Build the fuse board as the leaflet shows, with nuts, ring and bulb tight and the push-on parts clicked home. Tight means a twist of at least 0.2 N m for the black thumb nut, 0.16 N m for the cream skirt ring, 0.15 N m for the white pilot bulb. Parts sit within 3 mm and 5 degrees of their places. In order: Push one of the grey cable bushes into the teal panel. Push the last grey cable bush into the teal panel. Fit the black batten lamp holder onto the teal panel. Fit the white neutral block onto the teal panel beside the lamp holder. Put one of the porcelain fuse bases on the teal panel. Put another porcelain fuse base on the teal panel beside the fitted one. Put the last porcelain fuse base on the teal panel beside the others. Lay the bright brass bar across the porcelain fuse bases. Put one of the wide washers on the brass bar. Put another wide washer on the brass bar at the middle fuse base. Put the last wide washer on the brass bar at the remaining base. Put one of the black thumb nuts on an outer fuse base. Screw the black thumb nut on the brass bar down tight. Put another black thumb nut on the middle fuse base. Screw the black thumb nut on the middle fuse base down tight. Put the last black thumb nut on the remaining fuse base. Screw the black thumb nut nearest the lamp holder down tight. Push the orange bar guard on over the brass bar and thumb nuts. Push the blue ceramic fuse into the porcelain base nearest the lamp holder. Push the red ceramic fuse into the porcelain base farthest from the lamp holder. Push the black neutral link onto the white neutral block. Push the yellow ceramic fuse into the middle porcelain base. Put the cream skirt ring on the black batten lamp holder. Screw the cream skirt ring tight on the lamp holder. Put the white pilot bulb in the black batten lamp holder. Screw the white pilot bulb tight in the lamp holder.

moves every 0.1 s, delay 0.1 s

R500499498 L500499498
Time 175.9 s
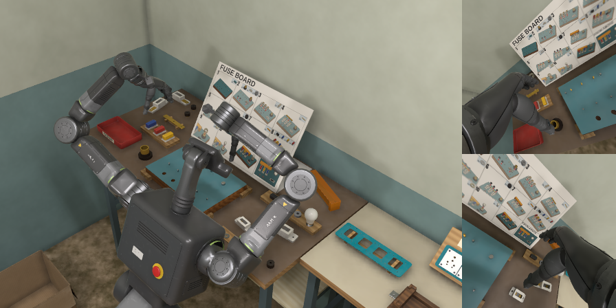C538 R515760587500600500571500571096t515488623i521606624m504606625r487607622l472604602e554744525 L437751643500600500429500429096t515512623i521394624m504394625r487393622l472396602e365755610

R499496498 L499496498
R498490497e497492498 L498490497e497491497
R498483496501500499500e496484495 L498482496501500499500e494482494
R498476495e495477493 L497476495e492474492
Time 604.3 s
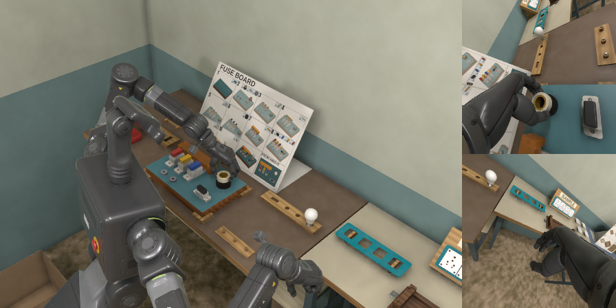C538 R549777458500600500588500547028t515525625i524568625m507568625r490541566l479539559e484752386 L498799599500600501403500523040t516482624i524428625m506427625r490457556l478459551e410723640

L501501502499533500500e502530507
Re500500501 L501501501499534500500e505533506
L501501501499536500500t497481497e511532504
L500501501499544501500
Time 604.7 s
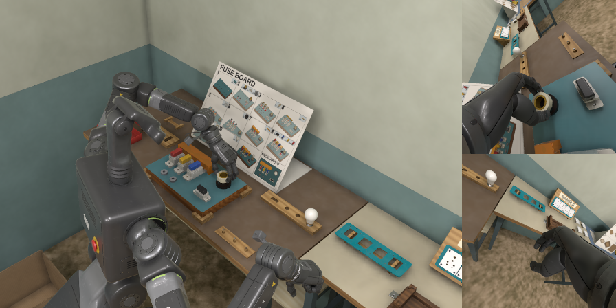C538 R549776458500600500588500547028t515525625i524568625m507568625r490541566l479539559e484752386 L498799600500600501426499568040t518483624i524428625m506428625r490457556l478459551e410733642

L500501501499552501500
L501501501499557500500
L501501501499558500500e549508489
L501501501500559500500
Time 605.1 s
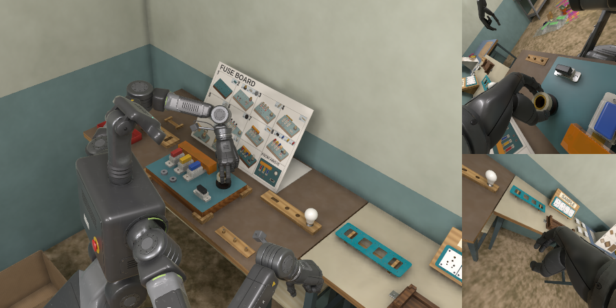C538 R549777458500600500588500547028t515525625i524568625m507568625r490541566l479539559e484752386 L497799600501600501490499600040t517482624i524428625m506427625r490457556l478459551e422741641

L501501500500557501500e549501482
L501501500500551501500t496483496i499509498e544495481
L501501500500541501500t497488498i499506499m500506499
L501501500500524501500t499496500i500502500m500502500
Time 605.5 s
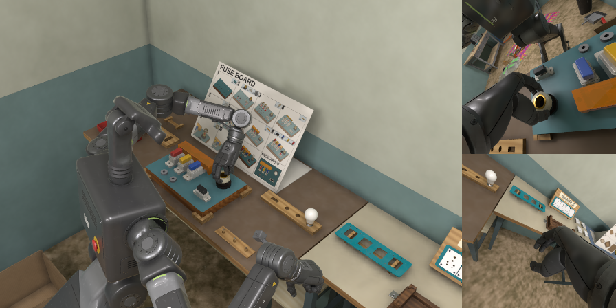C538 R550777458500600500588500547028t515525625i524568625m507568625r490541566l479539559e484752386 L497799600501600500561499579040t517481624i524427625m506426625r490457556l478459551e440741635

L501501499500505501500t500501500i500499500m500499500
L502500499500484500500t500501500i500499500e492498504
L502500499500466500500t500502500i499498500m500498500
L501499500500453500500t500502500i499498500m500498500
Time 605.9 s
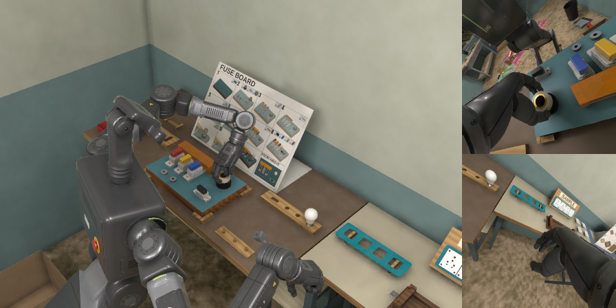C538 R550777458500600500588500547028t515525625i524568625m507568625r490541566l479539559e484752386 L498799600500600500559499581044t517483625i525424626m507424626r490457556l478459551e443741633

L500499500499446500500t499506500i499494500m500494500r500501502l500501501e457498517
L499498501499443500500t498505500i499493500m500494500r500501504l500501503
L499498500500441500500i500495500r500502507l500501503
L499499500500442499500i500499500l501501505e453491509
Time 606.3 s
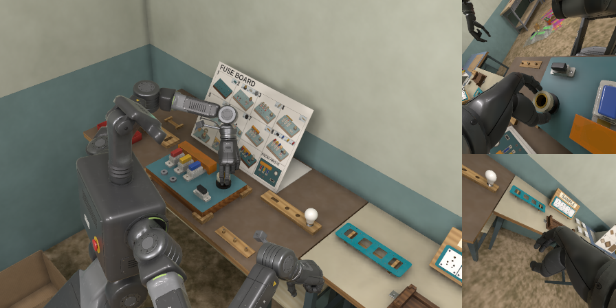C538 R550777458500600500588500547028t515525625i524568625m507568625r490541566l479539559e484752386 L498799600499600501487499599056t516488625i523417626m507418626r490458559l478460553e427740640

L499499500499445499500t499500500r500500502
L499498500499453499500r500500502l500500503e469484502
L499499500500460499500r500500502l500500502
L500499500500464500500l500500502
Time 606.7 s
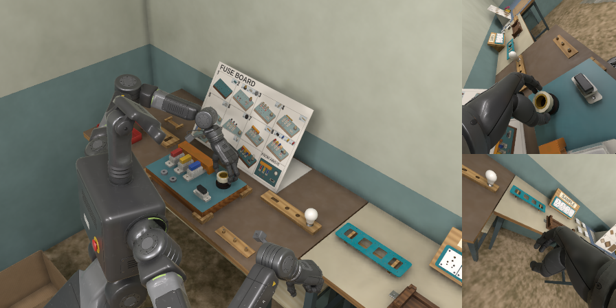C538 R549777458500600500588500547028t515525625i524568625m507568625r490541566l479539559e484752386 L498799600500600501424499566057t515489625i523417626m507418626r490459563l478460557e411735643

L499499500499465500500r500500502
Re499500500 L499500500500465500500e495504501
L500500500500465500500l500501501
L500500501500463500500
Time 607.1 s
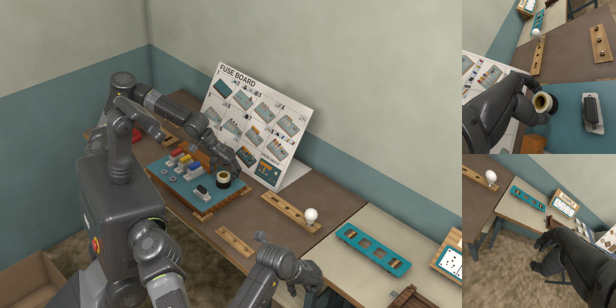C538 R550777458500600500588500547028t515525625i524568625m507568625r490541566l479539559e484752386 L498799600499600500404499527057t515489625i523417626m507418626r490459565l478460559e407732642

L501499501500459500500
L501499501500455499500
L501499501501449499500
L500500501501444500500
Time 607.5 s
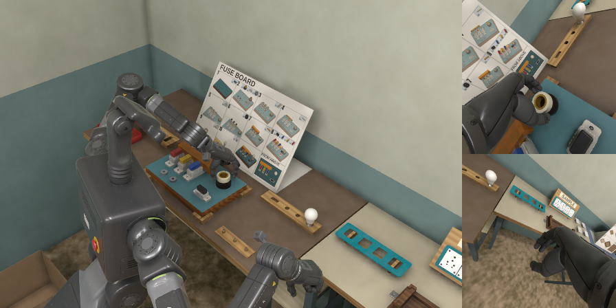C538 R549777458500600500588500547028t515525625i524568625m507568625r490541566l479539559e484752386 L498799600500600500404500471057t515489625i523417626m507418626r490459566l478461560e413734642

L500500500500442501500e561496483
L500500500500442501500
L499499501501448501500e549495479
L498500500501456501500t500498500i500501500m500503500e539484478
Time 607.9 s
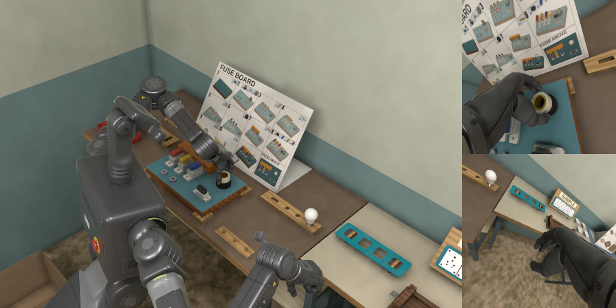C538 R550777458500600500588500547028t515525625i524568625m507568625r490541566l479539559e484752386 L498799600501600500462500407057t515489625i523417626m507418626r490459566l478461560e435733636

L498499501500473501500t500496500i500504500m500505500
L499499501500491501500t500496500m500505500
L499500501500512501500t500496500i500505500m500506500e493497504
Re500501500 L499500501500530500500t500496500i500505500m500506500
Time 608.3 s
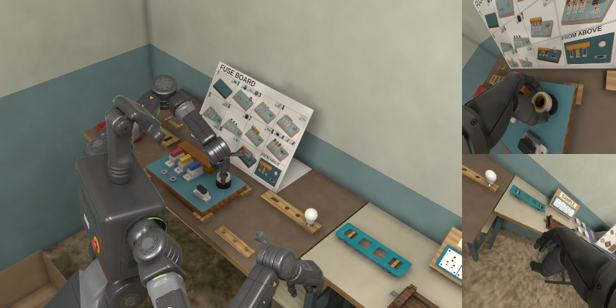C538 R550777458500600500588500547028t515525625i524568625m507568625r490541566l479539559e484752386 L498799600500600500491500400049t515485625i523421626m506422626r490459566l478461560e445729631

L499500500500545500500t500496500i500506500m500500499
L499499500500553500500t500501500i500506500e453499519
L499500500500557500500i500507500m500498500
L499500501500558500500t499498499i500502499e442507517
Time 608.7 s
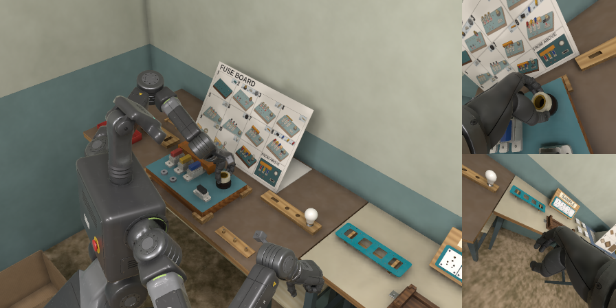C538 R550777458500600500588500547028t515525625i524568625m507568625r490541566l479539559e484752386 L498799600499600500433500426045t517485625i524427626m506424625r490459566l478461560e432728636

L499500501499554499500t499490499i500504499m500504500r500500499l501499499
Re500500499 L499500501499549499500t499483497i499506498m500507498r500500497l501500497e460500506
L499499501499544499500t500480497i499509498m500508498l501500497
L500499502500539500500i499510498r500500497l501500497
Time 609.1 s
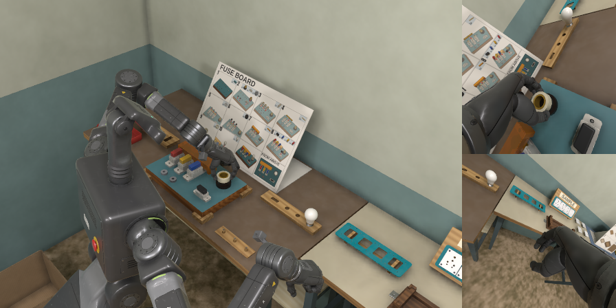C538 R549777458500600500588500547028t515525625i524568625m507568625r490541566l479539559e484752386 L498799600499600501400499491042t517483624i524428625m507425625r490459564l479461558e413730642

L501499502499535500500i499511498m500508498r500500497l501500497
L501499502499534499500r500500497
Re500500501 L501499502499534499500t499482496r500500497l500500498e500515503
L501499502500535499500e505523503
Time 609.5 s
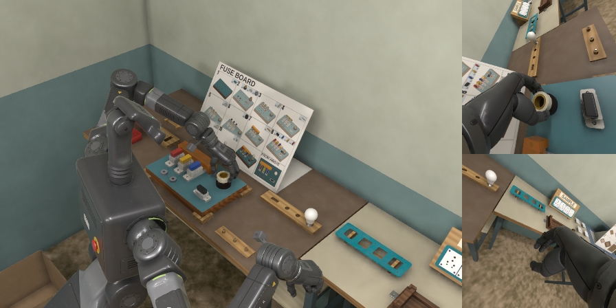C538 R549777458500600500588500547028t515525625i524568625m507568625r490541566l479539559e484752386 L498799600499600501409499541041t517483625i524428626m507426625r491460560l480461555e408730642

L501499502499537500500m499507498r500499497l500499498
L501499502499542500500
L502499501499547500500
L502499501499552500500r499499499l500499499e539509495
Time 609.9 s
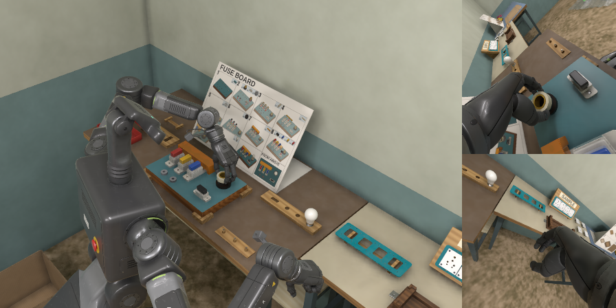C538 R549777458500600500588500547028t515525625i524568625m507568625r490541566l479539559e484752386 L497799600500600501444499583041t517482624i524428626m506426625r491459557l479460552e412737643

L502499501499556500500
L502499501500558500500e550505487
L502499500500558500500m500507498r500499499l500499499e551502483
L502499500500555500500
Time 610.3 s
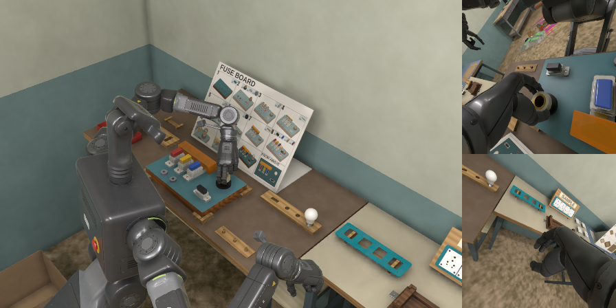C538 R549777458500600500588500547028t515525625i524568625m507568625r490541566l479539559e484752386 L497799600500600501519499598040t517482624i524428626m506426625r490458557l479459552e429741639

L502499500500548501500e541499481
L502499499500534501500t499491499i499506499m500504499
L502499499500517500500t500501500i500501500m500501500l500500501
L501499499i500499500m500499500
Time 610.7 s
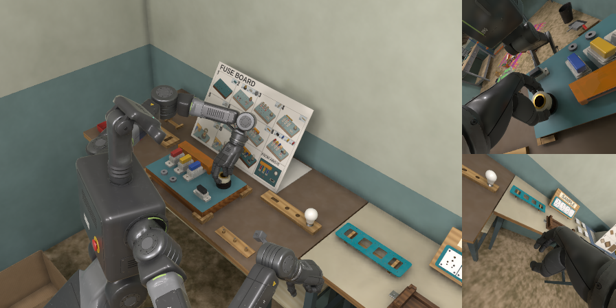C538 R550777458500600500588500547028t515525625i524568625m507568625r490541566l479539559e484752386 L497799600500600500570500571041t518482624i525427626m506425625r490458556l478458551e444741633

Lt499502500i500499500m500498500
Lt498502500i500498500m500498500
Lt499502500i499498500m500497500
Lt498506500i499491499m500494500r500500503l500500501
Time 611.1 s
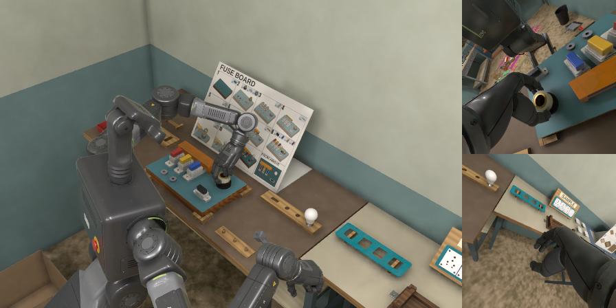C538 R550777458500600500588500547028t515525625i524568625m507568625r490541566l479539559e484752386 L498799600500600500571499570047t518485624i525424626m506423625r490458556l478458552e445741632

L499499500500499500500t498504500i499491499r500501504l501502504
L499499501500488500500t498502500i499495500m500497500r500502507
L499498501500473500500i499500500l501503504e481499510
L499498501499458500500i500502500r500500503l501502503
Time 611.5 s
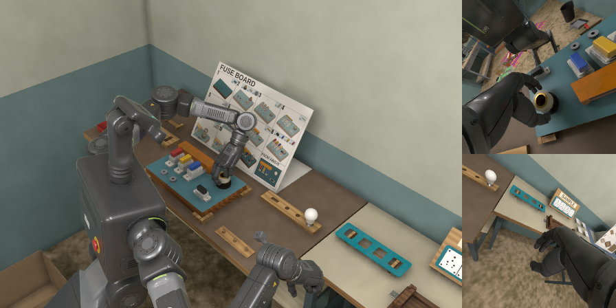C538 R550777458500600500588500547028t515525625i524568625m507568625r490541566l479539559e484752386 L498799600500600501563499578057t516489624i524416625m506418625r490459562l479460555e444741633

L499499501499448500500t499500500r500500502e460498517
L498499501500444500500r500500502l500500502
L499499500500442500500
L499499500500442499500r500500501l500499501e451494511
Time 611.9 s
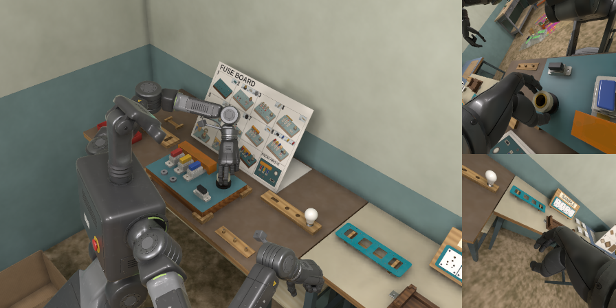C538 R550777458500600500588500547028t515525625i524568625m507568625r490541566l479539559e484752386 L498799600499600501496499600057t515489624i524417625m506418625r490460565l479462559e429740639

L500499500499443499500r500500501l500499501
L499498500499449499500e465483503
L499499500500457499500
L500499500500463499500
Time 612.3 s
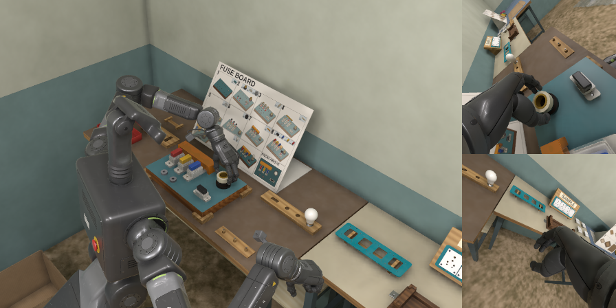C538 R549777458500600500588500547028t515525625i524568625m507568625r490541566l479539559e484752386 L498799600499600501433499575057t515489624i524417625m506418625r490460566l479461560e412736643

L500499499500465499500
Re500500501 L499499500500465500500e493500500
L499499500500465500500e498510501
L500500501500464500500
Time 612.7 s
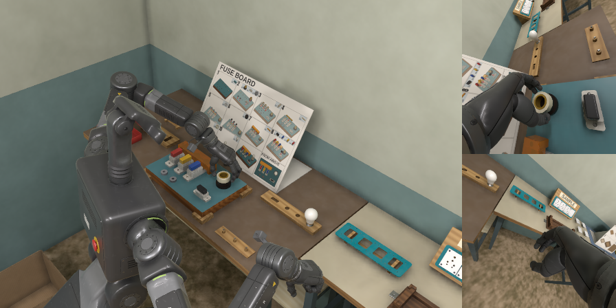C538 R550777458500600500588500547028t515525625i524568625m507568625r490541566l479539559e484753386 L498799600499600501404499526057t515489624i524417625m506418625r490460566l479461560e407732642

L501500501500460499500
L501499501500456499500
L501499501500451499500
L500499501500447500500e550494490
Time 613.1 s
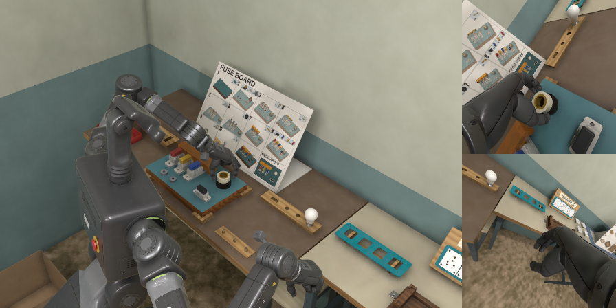C538 R549777458500600500588500547028t515525625i524568625m507568625r490541566l479539559e484753386 L498799600500600500405500469057t515489624i524417625m506418625r490460566l479461560e412735642

Re499496498 L500500500500443500500
L500499501501442501500
L500499500501445501500e554500480
L499500500500452501500e544490478
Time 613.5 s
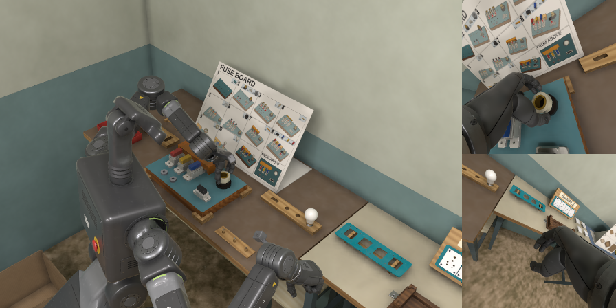C538 R550777458500600500588500547028t515525625i524568625m507568625r490541566l479539559e484752386 L498799600501600500456500410057t515489624i524417625m506418625r490460566l479461560e433734637

L498500500500466501500t500495500i500505500m500505500e530483481
hold
L499499501500504501500t500495500i500505500m500505500
L499500501500523501500t500496500i500505500m500505500
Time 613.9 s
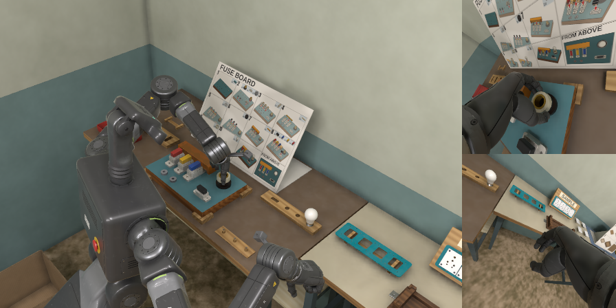C538 R550777458500600500588500547028t515525625i524568625m507568625r490541566l479539559e484751386 L498799600501600500492500400048t515485624i524422625m506422625r490460566l479461560e445730631

L499500501500539500500t500501500i500505500m501500500e470495514
L499500501500551500500i500505500m500499500
L499499500500556500500t500497500i500501500m500501500e448501519
L499500500500558500500t500489499i499503500m499505499r500500498l500500498
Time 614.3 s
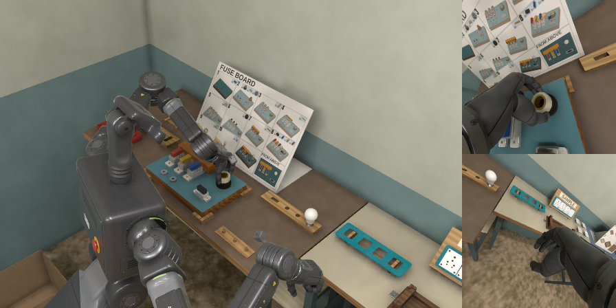C538 R550777458500600500588500547028t515525625i524568625m507568625r490541566l479539559e484751386 L498799600499600500439500421046t515486625i524427625m507423625r490460566l479461560e434729636

L499499500500556499500t500483497i499506499m500509498r500500497l501500497e444506514
L499499501499550499500t500482497i499507499m500508498r500500497e456502508
Re500501500 L500499502499546499500t500481496i499509498m500509498r500500497l501499497
L500499502499542499500r500500497e478496500
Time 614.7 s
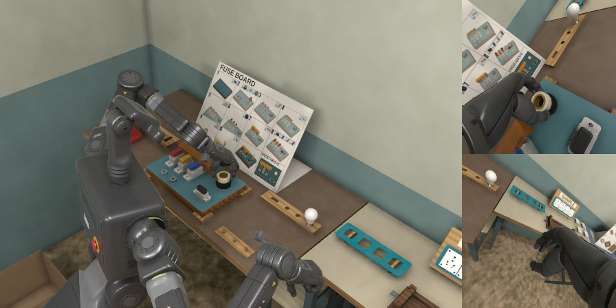C538 R549776458500600500588500547028t515525625i524568625m507568625r490541566l479539559e484751386 L498800600499600500401499484041t517482624i524427625m506425625r490460563l479461557e414730641

L501499502500537499500r500500497l500500498
L501499502500534500500t499482497m500509498r500500497l500500498
Re500500501 L501499502499534500500e499512502
L501499502499535500500r500499497l500499498e501523504
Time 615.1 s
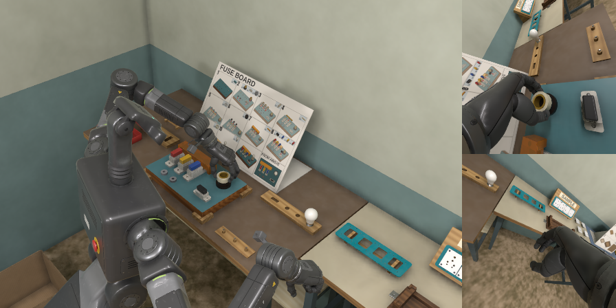C538 R549777458500600501588500547028t515525625i524568625m507568625r490541566l479539559e484752386 L498800600499600501407499536041t517483624i524428625m506426625r490460559l479460554e408729642

L501499502499536499500
L502499502499539499500
L502499502499545500500t498482496r499499499l500499499
L502499501499551500500
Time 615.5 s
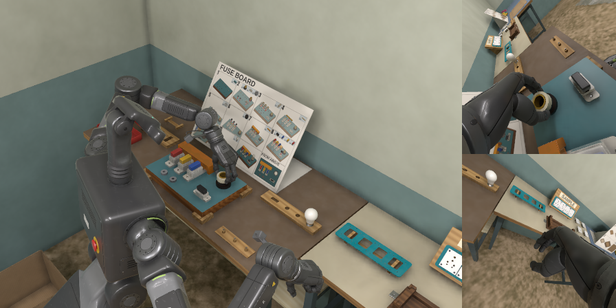C538 R549777458500600500588500547028t515525625i524568625m507568625r490541566l479539559e484753386 L497800600500600501438499578041t518483625i524428625m506426625r490459557l479459552e411737643

L502499501499555500500e546507492
L502499501499557500500r500499499l500500499
L502499500500559500500
L502499500500557500500e549502482
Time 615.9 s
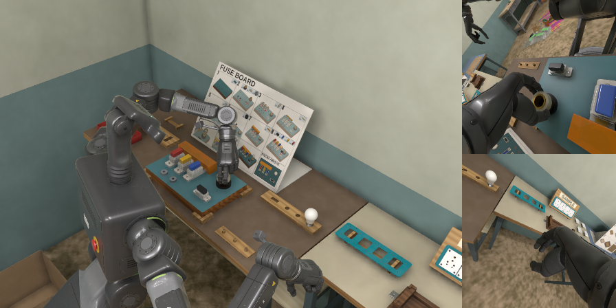C538 R549777458500600500588500547028t515525625i524568625m507568625r490541566l479539559e484752386 L497800600500600500511500599041t518482624i524427625m506426625r490458556l478458551e427741640

L502499500500551500500
L502499499500541501500t497488498i499506499m500506498
L502499499500524501500t499497500i500502500m500502500e520497489
L501499499500505500500t500501500i500499500m500499500
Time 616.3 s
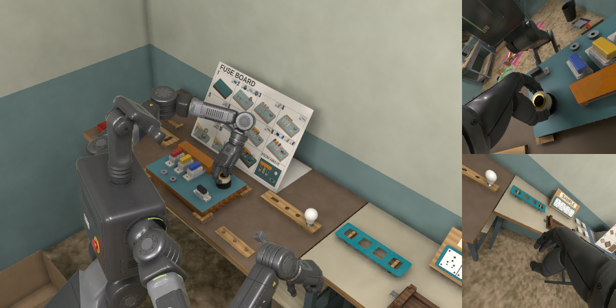C538 R550777458500600500588500547028t515525625i524568625m507568625r490541566l479539559e484753386 L497800600500600500566500575041t518482624i524427625m506425625r490457556l478458551e443742633

L501498499500483500500t500501500m500499500
L501498499500466500500t499502500i499499500m500499500
L500498500500453500500t499503500i499499500m500498500e465500516
L499498501500446499500t499506500i499494500m500494500r500501502l500501501
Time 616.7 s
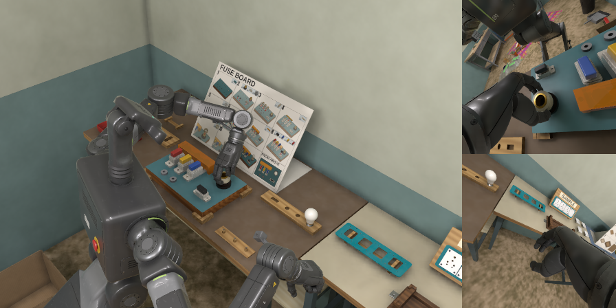C538 R550777458500600500588500547028t515525625i524568625m507568625r490541566l479539559e484753386 L498800600500600501545499589046t518485625i524424626m507424625r490457556l478458551e441741635

L499498501499443499500t498504500i499493500m500494500r500501504l500501504e451495516
L499499500499442499500i500495500l501502504
L499499500499443499500t498500500i500499500r500501506l501500504
L499499500499446499500l500500502e460487505
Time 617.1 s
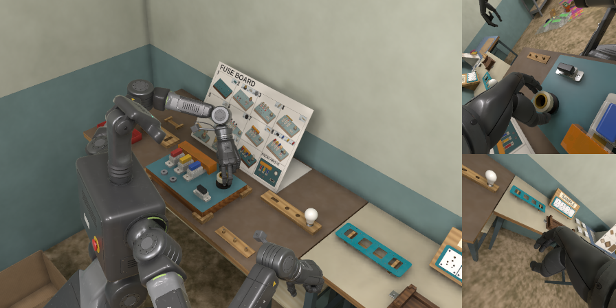C538 R550777458500600500588500547028t515525625i524568625m507568625r490541566l479539559e484752386 L498799600500600501467499594057t516489625i523417626m507418625r490459560l478460555e422740641

L500499500499453499500r500501505l500500502
L500499500500460500500r500500502l500500502
L499500500500464500500r500500502e488485499
L499500500500465500500l500500502e495483497
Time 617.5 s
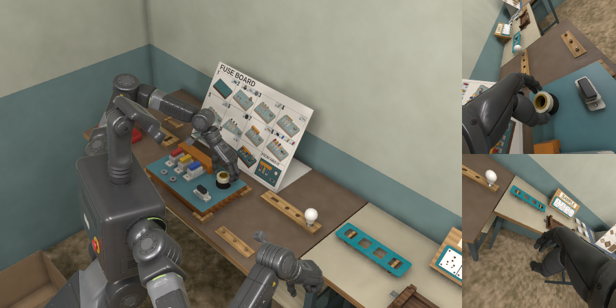C538 R549777458500600500588500547028t515525625i524568625m507568625r490541566l479539559e484753386 L498799600499600501417499555056t515489625i523418626m507418625r490460565l478460557e410735643

L499499500499466500500
L500499500500466500500
L500499501500464500500l501501501e509497499
L501500501500460499500
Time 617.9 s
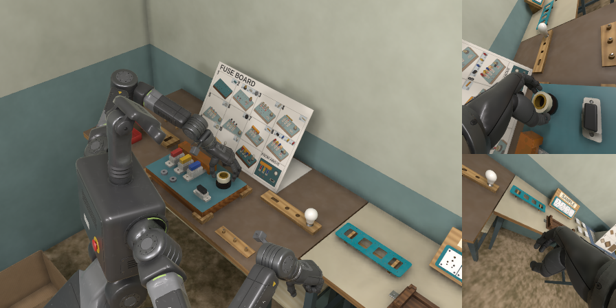C538 R549777458500600500588500547028t515525625i524568625m507568625r490541566l479539559e484753386 L498799600499600500401499516056t515489625i523418626m507418625r490460566l478460559e408730642

L501499501500456499500e526495497
L500500501500452500500
L500499501500447500500
L500499500500443500500e558492483
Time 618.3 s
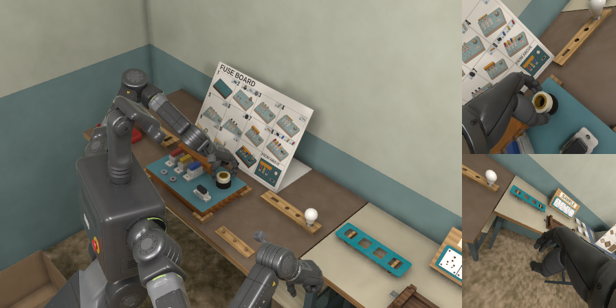C538 R549777458500600500588500547028t515525625i524568625m507568625r490541566l479539559e484753386 L498799600500600500414500449056t515489625i523418626m507418625r490460566l479461560e418729641

Re499496499 L500500501501441501500
L500500501501446501500
L499500500500454501500t500499500m500501500
L498500500500470501500t500495500i500505500m500505500
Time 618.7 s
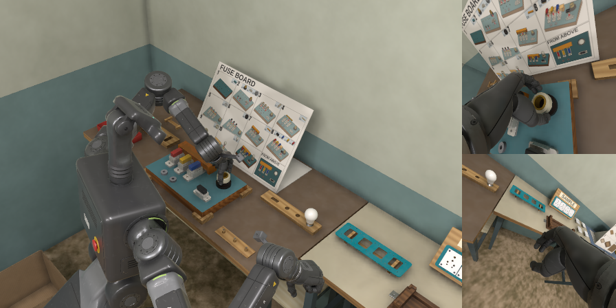C538 R550777458500600500588500547028t515525625i524568625m507568625r490541566l479539559e484752386 L498799600501600500475501403056t515489625i523418626m507418625r490460566l479461560e440727633

L498500500500487501500
Lt500496500i500505500m500505500
L499499501t500496500i500506500m500505500
Lt500496500m500505500
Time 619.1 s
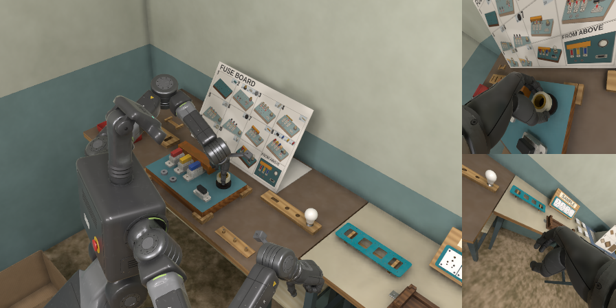C538 R550777458500600500588500547028t515525625i524568625m507568625r490541566l479539559e484752386 L498799600500600500494500400045t515484625i523424626m507423626r490460566l479461560e446728630

Lt500501500i500506500m500500499
Lt500496499i500503499m500503499
L499500500500505500500t501488498i500505499m500506498r500500497l500500498
L499500500500519500500t501481497i499508498m499509498e488494505
L500499500500535500500r500500497l501500497
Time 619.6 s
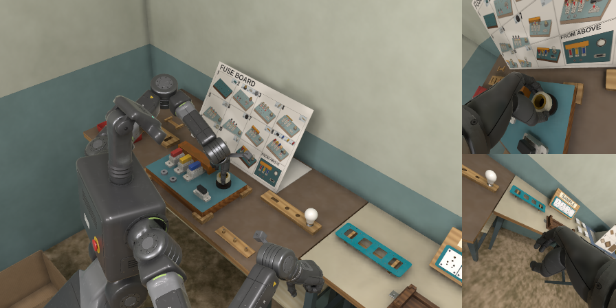C538 R550777458500600500588500547028t515525625i524568625m507568625r490541566l479539559e484752386 L498800600500600500488500401042t515483624i524426625m507425625r490460565l479461559e445728630

L500499500500547500500t501482497i499510498m500509498r500500497
L499500501499554500500r500500497l501499497
L499500501499557499500r500500497e443505520
L499500501500557499500r500500497l500500498
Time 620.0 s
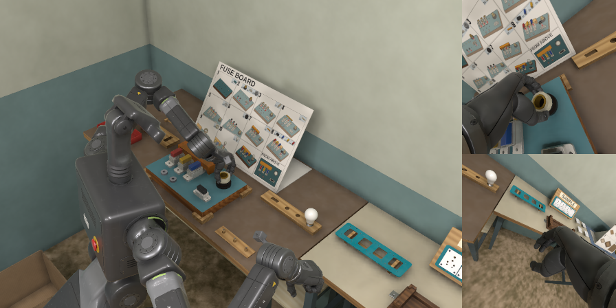C538 R549777458500600500588500547028t515525625i524568625m507568625r490541566l479539559e484751386 L498800600499600500428499430041t516483624i523427625m507426625r490460561l479460555e431728637

L500500500500552499500t500482496l500500498e453505509
L500500501500548500500r500499497l500500498e465498504
L500500501499541500500
L500500501499537500500l500499499
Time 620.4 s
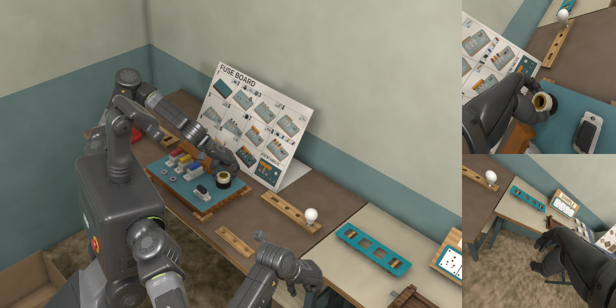C538 R549777458500600500588500547028t515525625i524568625m507568625r490541566l479539559e484751386 L498800600499600501400499495041t516482624i523427625m507426625r490459558l479460553e412728641

L500500501499533500500
L500500501500532500500r499499499l500499499e497509502
L501500501500533500500e500521503
L501500502499534500500e504528504
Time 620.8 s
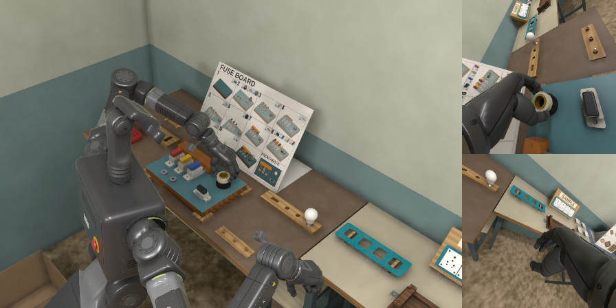C538 R549777458500600500588500547028t515525625i524568625m507568625r490541566l479539559e484752386 L498800600500600501409499542041t517483624i523427625m507426625r490458557l478459552e408729642

L500500501499535500500t498482496r500498499l500499499e509529503
L500500501499541500500e518528501
L500500501500549500500
L501500501500555501500
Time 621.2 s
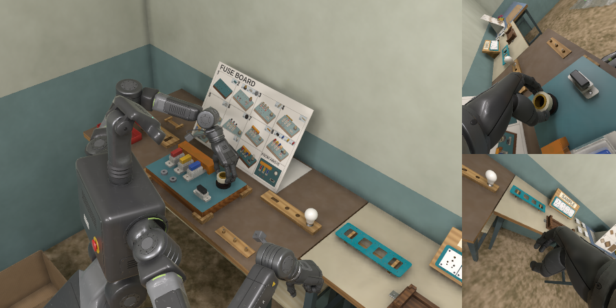C538 R549777458500600500588500547028t515525625i524568625m507568625r490541566l479539559e484752386 L498800600500600501444500583041t517483624i523427625m507426625r490457556l478458551e412740643

L501500501500558501500
L501500501499559501500e552504486
L501500501500558501500
L501500500500555501500e547494481
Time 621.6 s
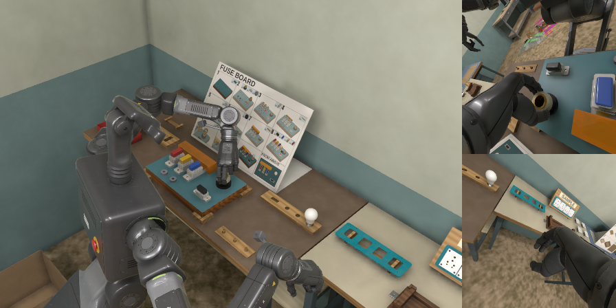C538 R549777458500600500588500547028t515525625i524568625m507568625r490541566l479539559e484752386 L497800600501600500521500598041t517482624i524426625m507425625r490457555l478458550e429745639

L501500500500547501500t496484497i499510498
L501499500501532501500t498492499i500505499m500504499
L501499500501515500500t501500500i500499500m500500501
L501499500501494500500t500501500m500499500
